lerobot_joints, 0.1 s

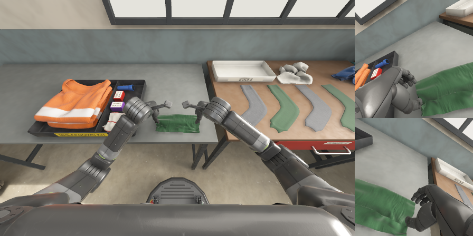R joints 38 30 -48 121 18 -96 67, 447 -103 63, 2 16 -99, 99 -17 -1, 44, tips 15 18 125, 21 77 125, 4 77 125, -13 77 122, -28 79 109. L joints 27 19 -33 122 9 -99 52, 448 105 64, 3 -16 -99, -98 -17 0, 41, tips 15 -19 124, 21 -75 125, 4 -75 125, -13 -75 122, -28 -77 110. Torso joints 282. Base. Head 0 52. Camera 90 0 562, 58 0 -82, 0 -100 0
{"right_j1.pos": 38.0, "right_j2.pos": 29.7, "right_j3.pos": -47.7, "right_j4.pos": 121.5, "right_j5.pos": 18.5, "right_j6.pos": -95.6, "right_j7.pos": 67.5, "right_grip.pos": 46, "right_thumb_x.pos": 15.0, "right_thumb_y.pos": 18.1, "right_thumb_z.pos": 124.6, "right_index_x.pos": 21.2, "right_index_y.pos": 76.6, "right_index_z.pos": 125.4, "right_middle_x.pos": 4.1, "right_middle_y.pos": 77.1, "right_middle_z.pos": 125.5, "right_ring_x.pos": -12.6, "right_ring_y.pos": 77.0, "right_ring_z.pos": 121.6, "right_little_x.pos": -27.6, "right_little_y.pos": 78.9, "right_little_z.pos": 109.0, "left_j1.pos": 27.2, "left_j2.pos": 18.7, "left_j3.pos": -33.4, "left_j4.pos": 121.8, "left_j5.pos": 8.7, "left_j6.pos": -99.2, "left_j7.pos": 52.2, "left_grip.pos": 43, "left_thumb_x.pos": 15.2, "left_thumb_y.pos": -18.7, "left_thumb_z.pos": 124.1, "left_index_x.pos": 20.7, "left_index_y.pos": -74.5, "left_index_z.pos": 125.2, "left_middle_x.pos": 3.8, "left_middle_y.pos": -74.8, "left_middle_z.pos": 125.5, "left_ring_x.pos": -12.7, "left_ring_y.pos": -75.1, "left_ring_z.pos": 121.5, "left_little_x.pos": -28.0, "left_little_y.pos": -77.4, "left_little_z.pos": 109.5, "t1.pos": 282.2, "forward.pos": 0.0, "left.pos": 0.0, "turn_left.pos": 0.0, "pan.pos": 0.1, "tilt.pos": 52.0}

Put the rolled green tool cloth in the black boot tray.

{"right_j1.pos": 37.2, "right_j2.pos": 29.8, "right_j3.pos": -48.5, "right_j4.pos": 121.8, "right_j5.pos": 16.3, "right_j6.pos": -94.8, "right_j7.pos": 68.1, "right_grip.pos": 43, "right_thumb_x.pos": 15.0, "right_thumb_y.pos": 19.0, "right_thumb_z.pos": 124.6, "right_index_x.pos": 21.2, "right_index_y.pos": 74.7, "right_index_z.pos": 125.4, "right_middle_x.pos": 4.1, "right_middle_y.pos": 76.1, "right_middle_z.pos": 125.5, "right_ring_x.pos": -12.7, "right_ring_y.pos": 75.9, "right_ring_z.pos": 121.6, "right_little_x.pos": -27.6, "right_little_y.pos": 78.0, "right_little_z.pos": 109.0, "left_j1.pos": 26.6, "left_j2.pos": 19.0, "left_j3.pos": -34.0, "left_j4.pos": 121.8, "left_j5.pos": 7.3, "left_j6.pos": -97.7, "left_j7.pos": 52.4, "left_grip.pos": 39, "left_thumb_x.pos": 15.7, "left_thumb_y.pos": -24.6, "left_thumb_z.pos": 123.1, "left_index_x.pos": 21.3, "left_index_y.pos": -72.3, "left_index_z.pos": 124.7, "left_middle_x.pos": 3.8, "left_middle_y.pos": -73.9, "left_middle_z.pos": 125.5, "left_ring_x.pos": -12.7, "left_ring_y.pos": -72.7, "left_ring_z.pos": 121.5, "left_little_x.pos": -28.0, "left_little_y.pos": -74.7, "left_little_z.pos": 109.5, "t1.pos": 282.2, "forward.pos": 0.0, "left.pos": 0.0, "turn_left.pos": 0.0, "pan.pos": 0.1, "tilt.pos": 52.0}
